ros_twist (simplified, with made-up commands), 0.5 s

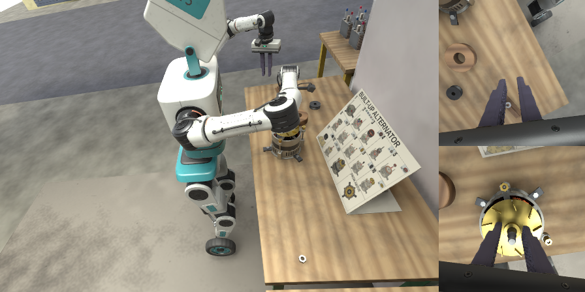R 414 -7 148, 0 0 -100, -29 -96 0, 37. L 360 299 246, 0 0 -100, -93 36 0, 20. Base. Camera 257 -817 887, -14 69 -71, 99 3 -16

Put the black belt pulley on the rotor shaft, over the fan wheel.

right_twist: {linear: {x: -0.005, y: -0.027, z: 0.139}, angular: {x: 0.00, y: 0.00, z: 0.00}}
right_gripper: {position: 0.037}
left_twist: {linear: {x: 0.135, y: -0.003, z: -0.100}, angular: {x: 0.00, y: 0.00, z: 0.00}}
left_gripper: {position: 0.074}
cmd_vel: {linear: {x: 0.000, y: 0.000}, angular: {z: 0.000}}
